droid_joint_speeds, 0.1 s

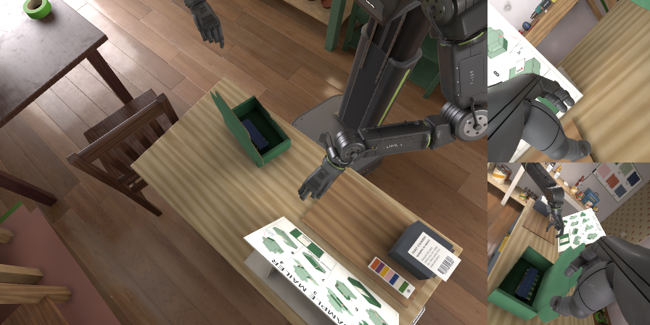R joints 61 63 -65 102 120 -61 -62, 467 -182 299, 1 24 -97, 5 97 24, 19, tips 13 18 104, 13 61 106, 5 36 62, -8 34 56, -18 33 50. L joints -6 40 -17 110 8 -56 45, 458 299 85, 10 1 -100, -98 -18 -10, 48, tips 13 -9 104, 20 -69 105, 5 -69 105, -8 -34 55, -18 -33 50. Torso joints 860. Base. Camera 703 516 1071, -11 -38 -92, -85 52 -11

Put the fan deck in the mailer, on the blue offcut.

[0.01, 0.00, 0.00, 0.00, 0.00, 0.00, 0.01, 0.77, 0.000, 0.000, 0.000, 0.000, 0.000, 0.000, 0.000, 0.000, 0.000, 0.000, 0.000, 0.000, 0.000, 0.000, 0.000, 0.04, 0.50, 0.09, -0.78, 0.78, 0.65, -0.29, 0.41, 0.000, 0.000, 0.000, 0.000, 0.000, 0.000, 0.000, 0.000, 0.000, 0.000, 0.000, 0.000, 0.000, 0.000, 0.000, -0.002, 0.000, 0.000, 0.00]
